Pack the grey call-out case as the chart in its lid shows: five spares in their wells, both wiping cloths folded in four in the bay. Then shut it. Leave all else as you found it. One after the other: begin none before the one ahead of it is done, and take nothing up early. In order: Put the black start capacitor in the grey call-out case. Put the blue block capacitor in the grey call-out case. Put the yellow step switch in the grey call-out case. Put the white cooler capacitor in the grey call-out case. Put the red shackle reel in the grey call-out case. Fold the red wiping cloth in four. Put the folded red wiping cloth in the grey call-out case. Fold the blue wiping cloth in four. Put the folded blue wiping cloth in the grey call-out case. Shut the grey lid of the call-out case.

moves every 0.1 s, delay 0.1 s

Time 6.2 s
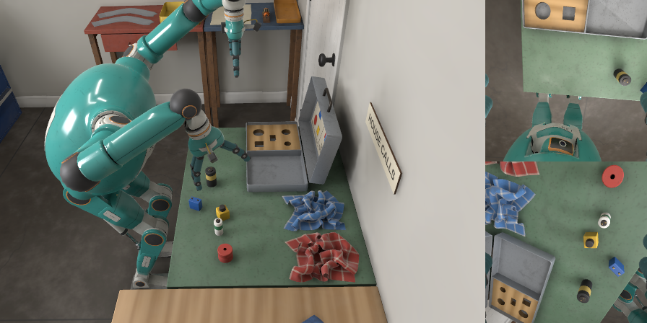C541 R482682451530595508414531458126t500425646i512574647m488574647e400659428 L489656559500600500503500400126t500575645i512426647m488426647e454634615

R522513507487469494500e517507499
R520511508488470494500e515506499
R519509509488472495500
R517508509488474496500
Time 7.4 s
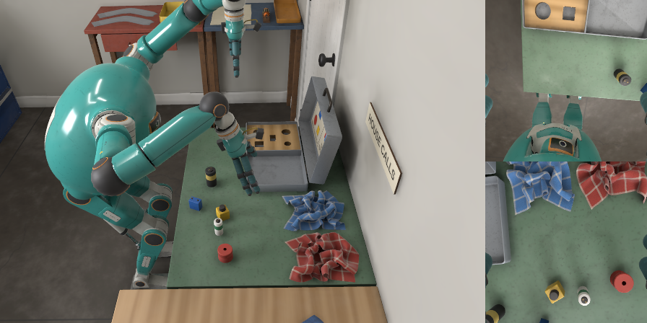C541 R502691460541591500499501400126t500425646i512574647m488574647e417664428 L489656559500600500503500400126t500575645i512426647m488426647e454633615

R501500501499499500500
R501500500
hold
hold
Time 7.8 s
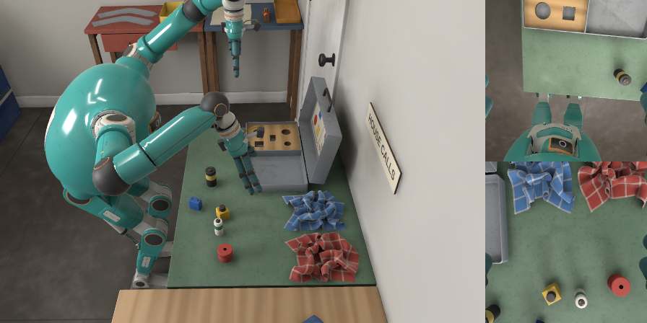C541 R503691461541591500500500400126t500425646i512574647m488574647e417664428 L489656559500600500503500400126t500575645i512426647m488426647e454633615

L493514485500502499500t500497500i500503500m500503500
L486527470500505498500t500489500i500511500m500511500
L483533465500506498500t500488500i500512500m500512500
L483532465499505498500t500490500i500511500m500511500
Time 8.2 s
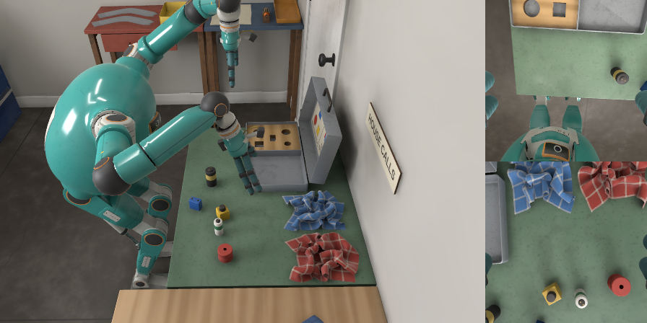C541 R503691461541591500500500400126t500425646i512574647m488574647e417664428 L485664551502600500499500400117t500568646i512434647m488434647e455635614

L484532466499505498500t500493500i500511500m500511500
L484532465499506498500t500494500i500511500m500511500
L484532465499506498500t500494500i500511500m500511500
L483532465499505498500t500494500i500511500m500511500
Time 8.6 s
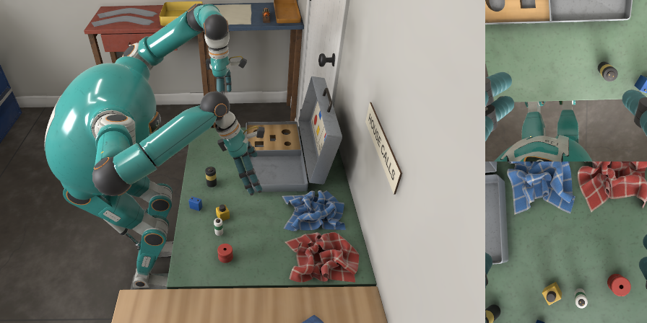C541 R503691461541591500500500400126t500425646i512574647m488574647e417664428 L477680534505600499489499401091t500557646i512449647m488449647e458640605

L483531466499505498500t500493500i500511500m500511500
L484531466499505497500t500492500i500511500m500511500
L484532465499506497500t500491500i500512500m500512500e497509473
L484532465499506498500t500491500i500512500m500512500
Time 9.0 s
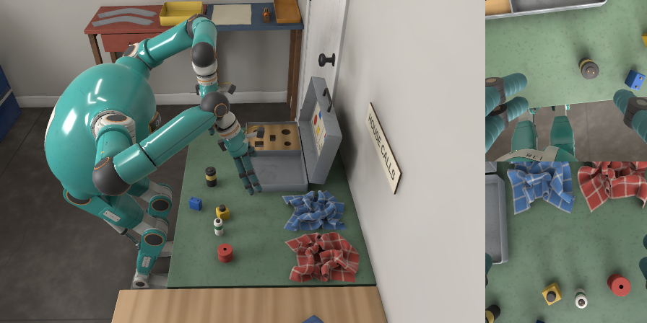C541 R503691461541591500500500400126t500425646i512574647m488574647e417664428 L470694519509600498481499402069t500548646i512462647m488462647e457645594

L484532466499505498500t500491500i500505500m500505500
L484532466499505498500t500491500i500505500m500505500
L484531466499505498500t500489500
L484532466499506497500t500498499i500504499m500504499
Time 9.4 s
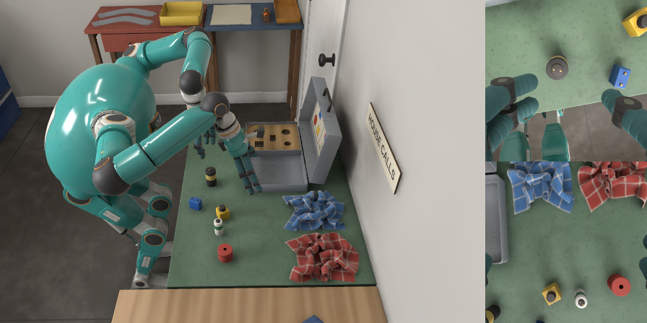C541 R503691461541591500500500400126t500425646i512574647m488574647e417664428 L464706506511599496475499403053t500539646i512468647m488468647e456650584

L484532465500506497500t500491498i500508498m500508498
L484531465499505497500t500498500i500501500m500501500
L484533467499505497500t500491498i500504499m500504499
L486534470499506498500t500499501i500496501m500496501
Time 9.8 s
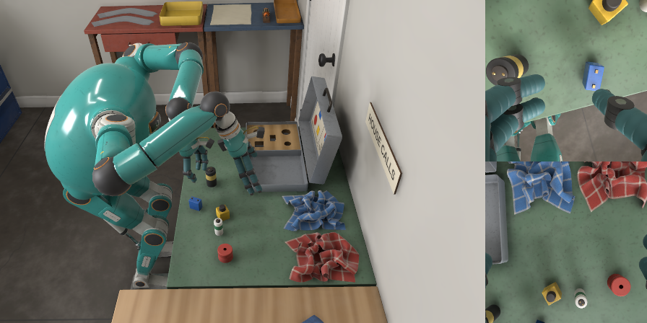C541 R503691461541591500500500400126t500425646i512574647m488574647e417664428 L456722489515599495466500406040t500531645i512473646m488473646e448660566

L490534479
L495532490
L498520497t500501500
L500506499
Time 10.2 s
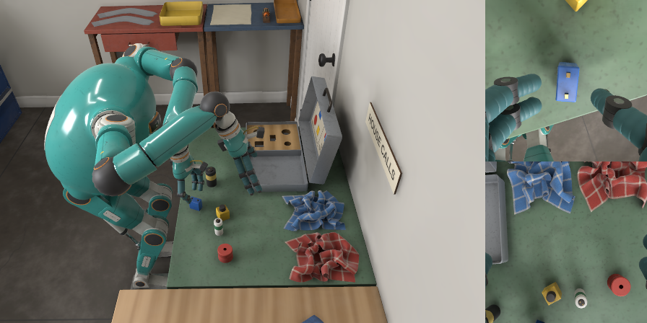C541 R503691461541591500500500400126t500425646i512574647m488574647e417664428 L453735483516599494463500407043t500531646i512470647m488470647e445668561

L500500500
hold
L500501500
L502507500500502499500
L503513499500504499500
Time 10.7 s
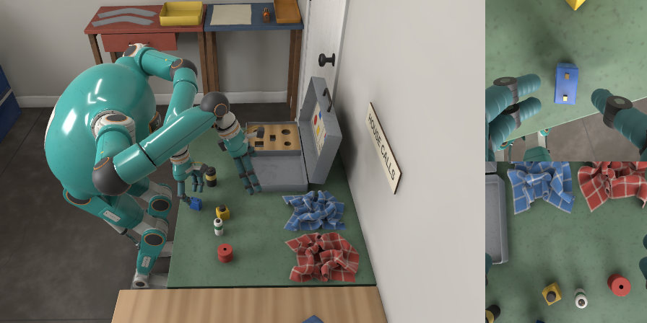C541 R503691461541591500500500400126t500425646i512574647m488574647e417664428 L453735483516598493463500407043t500531645i512470647m488470647e445669561

L502514499
L501512499
L500507500
hold
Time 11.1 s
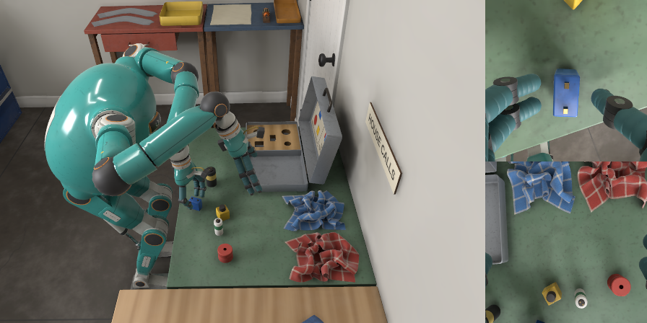C541 R503691461541591500500500400126t500425646i512574647m488574647e417664428 L454740482516598493460500409043t500531645i512470647m488470647e445671560

hold
Lt500496500i500504500m500504500
Lt500495500i500505500m500505500
Lt500495500i500505500m500505500
Lt500495500i500505500m500505500
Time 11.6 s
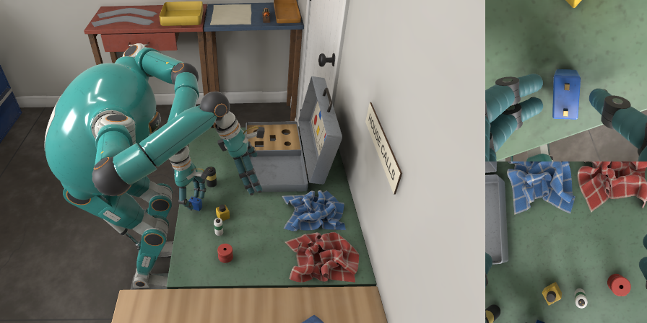C541 R503691461541591500500500400126t500425646i512574647m488574647e417664428 L454741482517598493460500408036t500527645i512474647m488474647e445671560

Lt500495500i500505500m500505500
Lt500495500i500505500m500505500
Lt500495500i500505500m500505500
Lt500495500i500505500m500505500
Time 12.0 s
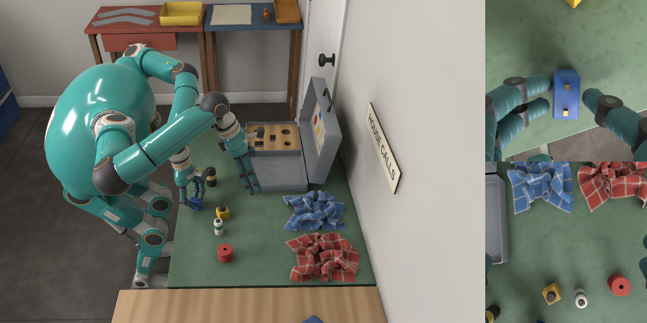C541 R503691461541591500500500400126t500425646i512574647m488574647e417664428 L454741482517598493460500408026t500522645i512479647m488479647e445671560

Lt500495500i500505500m500505500
Lt500498500i500505500m500505500
Lt500497499i500503499m500503499
Lt500492497i500506498m500506498
Lt500487494i500509496m500509496
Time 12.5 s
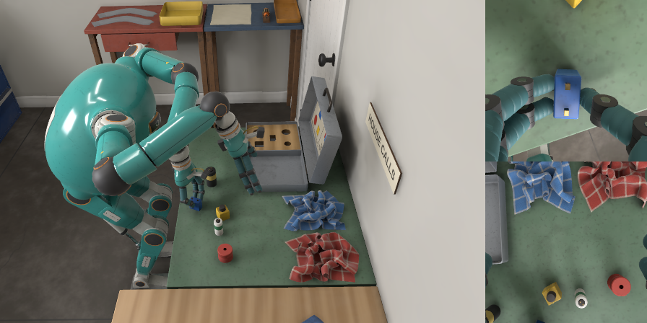C541 R503691461541591500500500400126t500425646i512574647m488574647e417664428 L454741482517598493460500408018t500519646i512483647m488483647e445671560

Lt500486494
L500498500t500486495i500510496m500510496
L501487500
L501474500
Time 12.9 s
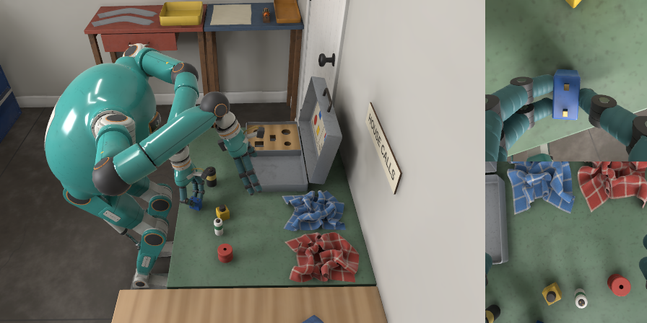C541 R503691461541591500500500400126t500425646i512574647m488574647e417664428 L454739482516598493460500408017t500517645i512483647m488483647e445670560

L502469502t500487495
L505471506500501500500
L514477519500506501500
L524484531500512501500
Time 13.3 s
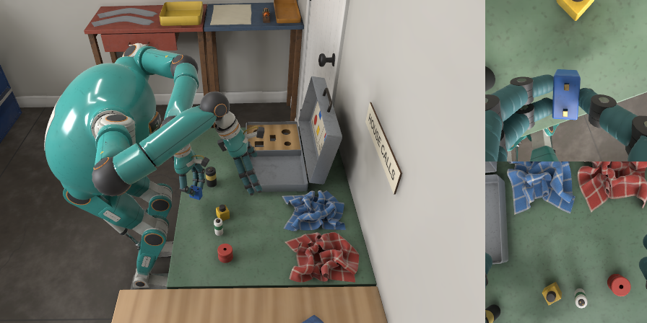C541 R503691461541591500500500400126t500425646i512574647m488574647e417664428 L455728484516598492458500409017t500517645i512483647m488483647e446665562

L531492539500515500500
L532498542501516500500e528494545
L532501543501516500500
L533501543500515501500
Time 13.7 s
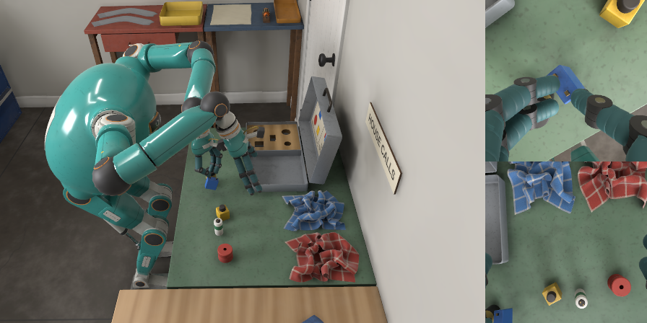C541 R503691461541591500500500400126t500425646i512574647m488574647e417664428 L469725501514598489439500421002t500509642i512489644m488489644e458661580

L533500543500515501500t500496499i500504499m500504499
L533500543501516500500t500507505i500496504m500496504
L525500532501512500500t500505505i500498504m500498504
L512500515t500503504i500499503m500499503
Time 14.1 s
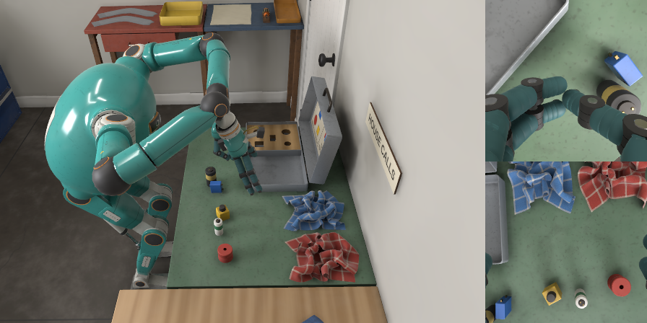C541 R503691461541591500500500400126t500425646i512574647m488574647e417664428 L483725520511598486422500437000t500507643i512491645m488491645e467663600

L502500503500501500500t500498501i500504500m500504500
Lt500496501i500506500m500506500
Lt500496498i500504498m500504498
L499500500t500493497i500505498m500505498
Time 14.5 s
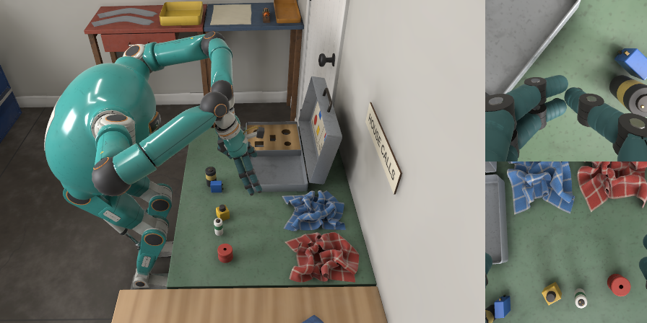C541 R503691461541591500500500400126t500425646i512574647m488574647e417664428 L485725522511598486421500439000t500506645i512495646m488495646e468663604

L486498493500497500500t500501498i500498499m500498499
L470495483500494500500t500517501i500484501m500484501
L458495476500492500500t500530501i500470501m500470501
L455498474500491500500t500528501i500474501m500474501
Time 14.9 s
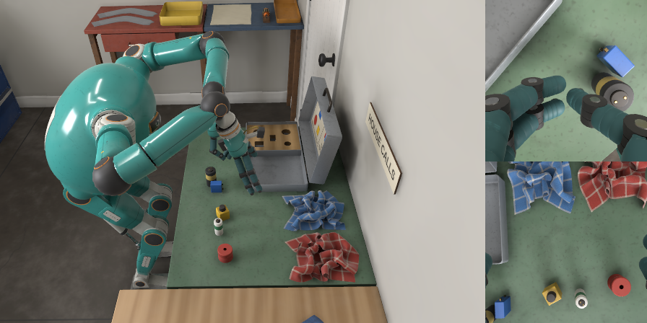C541 R503691461541591500500500400126t500425646i512574647m488574647e417664428 L476723517512598487425500434009t500514645i512487646m488487646e467662601

L469500482500494500500t500518500i500481500m500481500
L487500493t500508500
hold
L501500501
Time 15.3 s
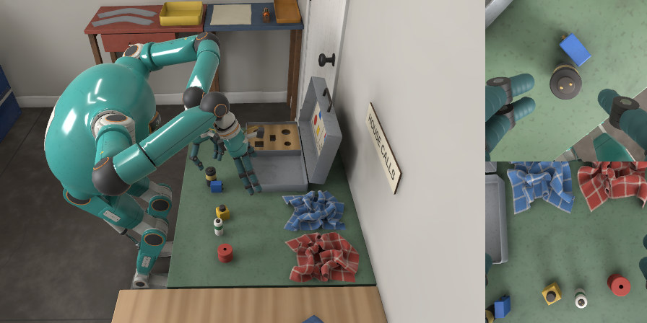C541 R503691461541591500500500400126t500425646i512574647m488574647e417664428 L465723511513598488429500429056t500537646i512464647m488464647e464659592

hold
hold
L500513499
L501526498
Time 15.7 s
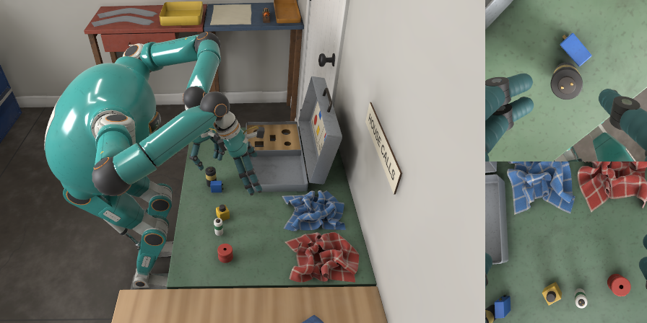C541 R503691461541591500500500400126t500425646i512574647m488574647e417664428 L465725511513598487429500429057t500538646i512463647m488463647e464660592

L501528499
L500521500
L499512500
hold
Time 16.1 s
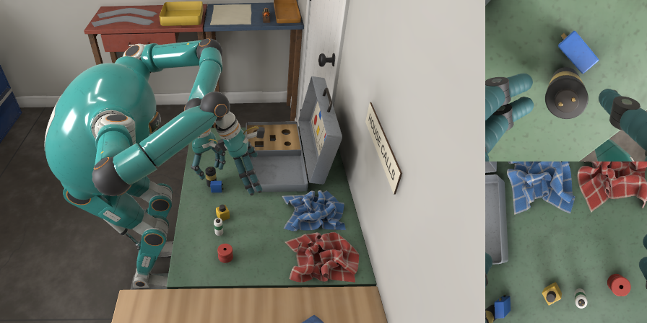C541 R503691461541591500500500400126t500425646i512574647m488574647e417664428 L466734511512598488429500429057t500538646i512463647m488463647e465664591

hold
L500500500
Lt500496500i500504500m500504500
Lt500495500i500505500m500505500
Lt500495500i500505500m500505500
Lt500495500i500505500m500505500
Lt500495500i500505500m500505500
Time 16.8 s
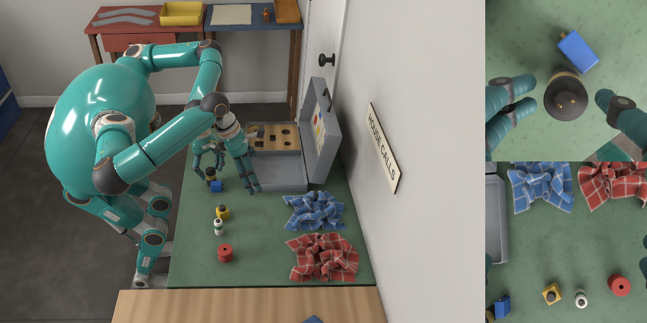C541 R503691461541591500500500400126t500425646i512574647m488574647e417664428 L466735511513598487429500429047t500532646i512468647m488468647e465665591

Lt500495500i500505500m500505500
Lt500495500i500505500m500505500
Lt500495500i500505500m500505500
Lt500495500i500505500m500505500
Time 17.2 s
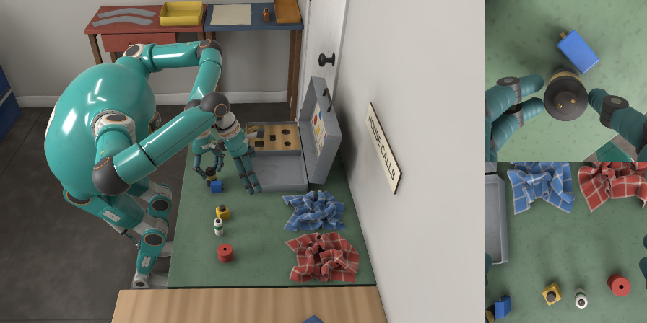C541 R503691461541591500500500400126t500425646i512574647m488574647e417664428 L466735511513598487429500429036t500527646i512473647m488473647e465665591

Lt500495500i500505500m500505500
Lt500495500i500505500m500505500
Lt500497499i500502499m500502499
Lt500493497i500505498m500505498
Lt500488495i500509497m500509497
L500498500t500486495i500511497m500510497
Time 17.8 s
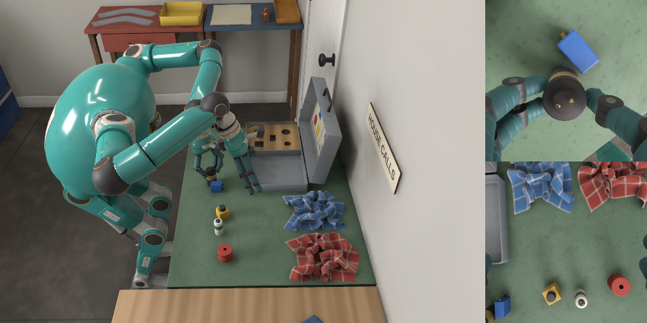C541 R503691461541591500500500400126t500425646i512574647m488574647e417664428 L466735511513598488429500429029t500523646i512477647m488477647e465665591

L500487500m500510497
L502475501
L508472508
L516476516e501486517
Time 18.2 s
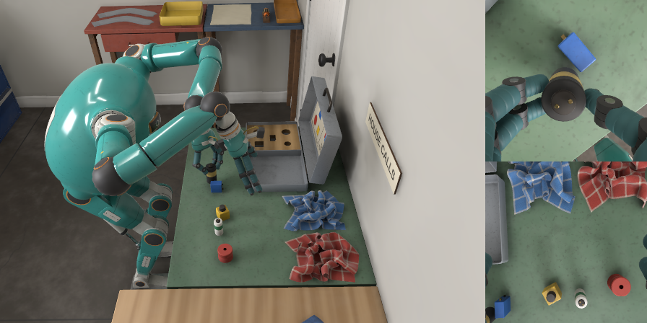C541 R503691461541591500500500400126t500425646i512574647m488574647e417664428 L466729511513598487429500429028t500522645i512477647m488478646e465662592

L526486527501500501500
L534495535
L536500538
L537500538
